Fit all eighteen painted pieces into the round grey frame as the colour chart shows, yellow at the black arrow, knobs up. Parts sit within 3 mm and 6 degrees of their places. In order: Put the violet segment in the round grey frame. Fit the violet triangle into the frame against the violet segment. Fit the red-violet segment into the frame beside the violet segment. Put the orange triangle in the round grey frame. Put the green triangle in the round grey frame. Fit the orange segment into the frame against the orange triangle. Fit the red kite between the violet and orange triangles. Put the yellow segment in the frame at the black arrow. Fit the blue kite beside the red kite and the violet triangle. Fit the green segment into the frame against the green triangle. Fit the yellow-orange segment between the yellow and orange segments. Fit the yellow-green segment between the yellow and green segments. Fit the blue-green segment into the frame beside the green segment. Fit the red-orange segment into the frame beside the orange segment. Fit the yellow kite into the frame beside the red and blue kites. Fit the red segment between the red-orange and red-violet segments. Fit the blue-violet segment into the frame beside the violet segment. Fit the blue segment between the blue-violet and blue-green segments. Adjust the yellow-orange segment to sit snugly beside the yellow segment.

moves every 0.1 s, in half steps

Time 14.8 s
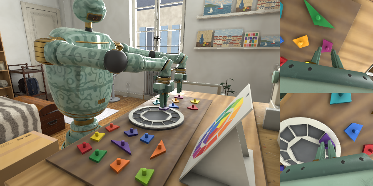C515 R530576463500600500579500562011e476512415 L565573525500600500545500589032e522516584

R498508500
R500508500
hold
hold
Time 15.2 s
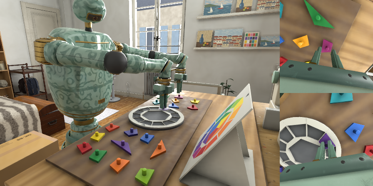C515 R530577463500600500579500562011e476513416 L565573525500600500545500589032e522516584

R498500500502500500521
hold
hold
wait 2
R500492502
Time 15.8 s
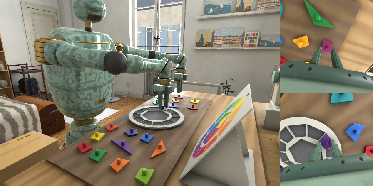C515 R530577463500600501579500562032e476513415 L565573525500600500545500589032e522516584

R498482500
R496472497
R494466489
R482470466
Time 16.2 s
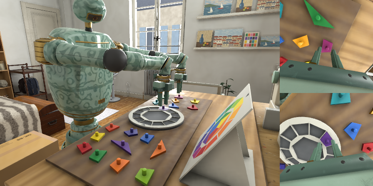C515 R530572462500600501579500562032e476510413 L565573525500600500545500589032e522516584

R466478437
R451486408
R440494390
R436500381
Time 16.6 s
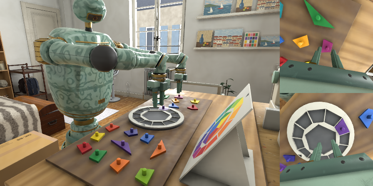C515 R521569445501600501579499562032e467508394 L565573525500600500545500589032e522516584

R434500379
R434500377
R434500377498500502500
R434502377
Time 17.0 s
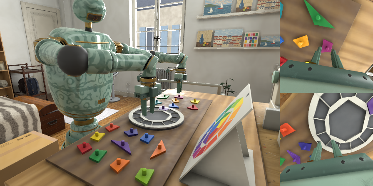C515 R507569419501600500579499562032e449508374 L565573525500600500545500589032e522516584

R432502378
R432500378
R436500381e398492456
R442504392
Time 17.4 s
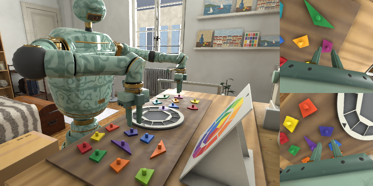C515 R493569393501600500579499562032e427508362 L565573525500600500545500589032e522516584

R451506410
R466510441
R483514469
R494512487
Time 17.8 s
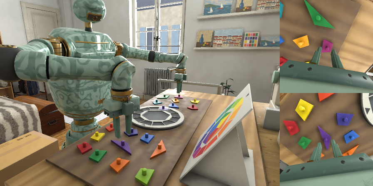C515 R486571379500600500579499562032e416508359 L565573525500600500545500589032e522516584

R498508498
hold
hold
hold
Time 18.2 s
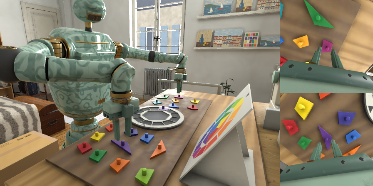C515 R486573379500600500579500562032e416509359 L565573525500600500545500589032e522516584

R500512502
R497524504
R497530504
R497526504
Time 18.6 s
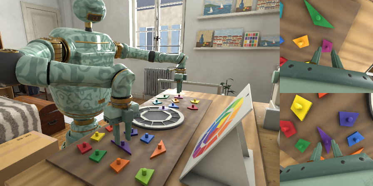C515 R486578379500600500579500562032e416511360 L565573525500600500545500589032e522516584

R498520502
R500512502
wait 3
R498500500500500500468
hold
hold
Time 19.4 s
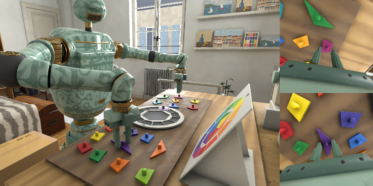C515 R486580380500600500579500562032e416512360 L565573525500600500545500589032e522516584

hold
hold
hold
hold
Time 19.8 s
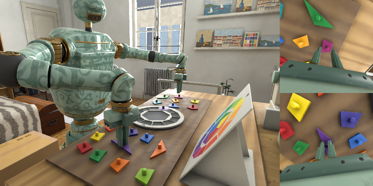C515 R486580380500600500579500562011e416512360 L565573525500600500545500589032e522516584

hold
R500492500
R500480500
R500464502
R501452506500498500500
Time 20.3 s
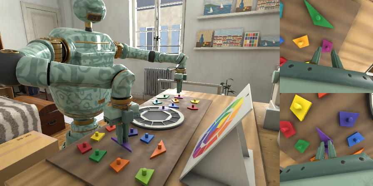C515 R486576380500600500579500562011e416511360 L565573525500600500545500589032e522516584

R512450522500496500500
R526460549500494500500
R541474580500492502500
R555488605500488500500
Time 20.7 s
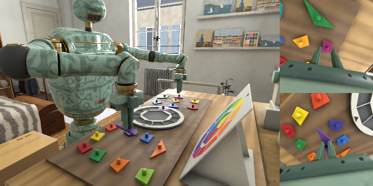C515 R491568390500600500576500565011e424507361 L565573525500600500545500589032e522516584

R565496617500486500500
R566498621500486500500
R565500625502486498500
R563500625502486498500
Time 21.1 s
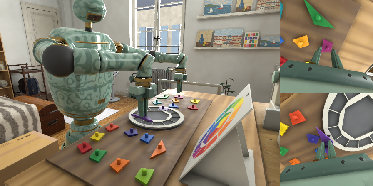C515 R505567415499600500569501573011e447507372 L565573525500600500545500589032e522516583

R566500623500486498500
R566500623500486498500
R561500616500486498500
R553502603500488498500
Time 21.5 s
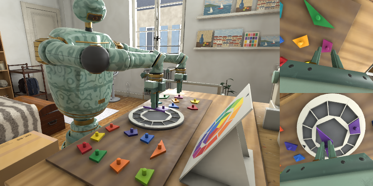C515 R519568441499600499561501579011e466508392 L566573525500600500545500589032e522516583

R539506576502492498500
R523510543502494498500
R511510518
R503506505e501498504
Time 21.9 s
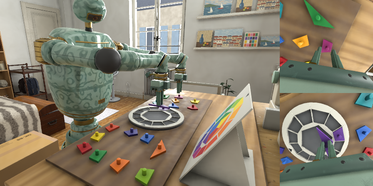C515 R524569452499600500557500582011e472510403 L565573525500600500545500589032e522516583

R500504500
hold
hold
hold
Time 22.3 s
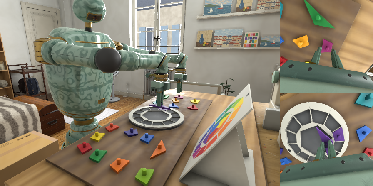C515 R525570453500600500557500582011e472509403 L565573525500600500545500589032e522516583

hold
hold
R498510500 L500510502
R498520500 L499520504
R498524500498500498500 L500526502
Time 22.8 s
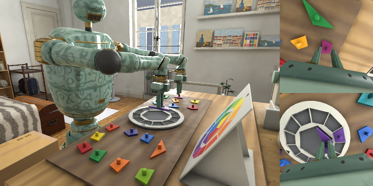C515 R525573452500600500557500582011e472511403 L565576525500600500545500589032e522517584

R498520500 L500524502
R498514500 L500518502
R498512500 L500510500
R500510500 L500504500
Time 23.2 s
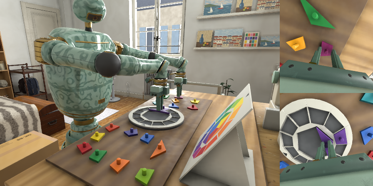C515 R524576452501600500557500582011e471513403 L566580525500600500545500589032e522518583

R502508502
hold
hold
hold
hold
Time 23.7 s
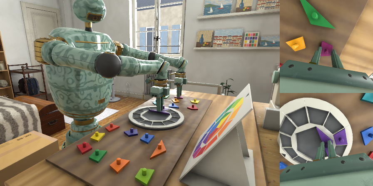C515 R525577453501600500557500582011e471514403 L566580525500600500545500589032e522518583

R498498500500500500521 L498498500500500500468
hold
hold
hold
L500498500
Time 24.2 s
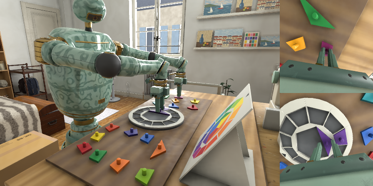C515 R525577453501600500557500582032e471514403 L566580525500600500545500589011e522518583

R500494500 L500488500
R500486500 L498474500
R498476498 L496460497500504500500
R496470489 L493454493500510502500
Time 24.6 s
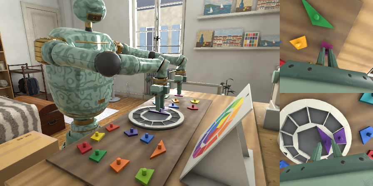C515 R525574452501600499557500582032e471512403 L565575525500600500546500589011e522516584

R494474462 L483458479500528500500
R492480432 L468468462500548500500
R489490399 L455482443500570500500
R487496378 L445494433500588500500
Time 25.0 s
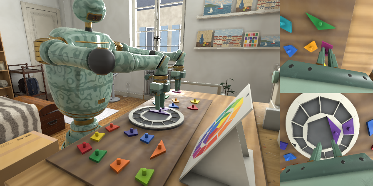C515 R523570439501600500557500582032e466510393 L560568517500600500573500568011e524515581

R485500367 L440500428500596500500
R485500367 L440500426500596500500
R485500367500500502500 L442498427500596500500
R485498365 L442498427500596500500
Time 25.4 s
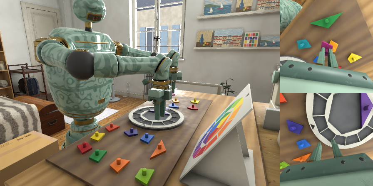C515 R520570410501600500557500582032e454511379 L547568502500600500600500503011e527519572

R485500365 L440498426500596500500
R484500369 L440500426498596500500
R486502384 L442500427498596500500
R489506403 L442498427500596500500e505528426
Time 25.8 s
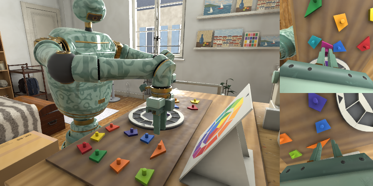C515 R518570383500600500557499582032e445513372 L534568486500600500577500436011e530523558

R493510436 L440498426500594500500
R495512469 L441500429498592500500
R498512489 L448502438498584500500
R498508498 L456504448498572500500
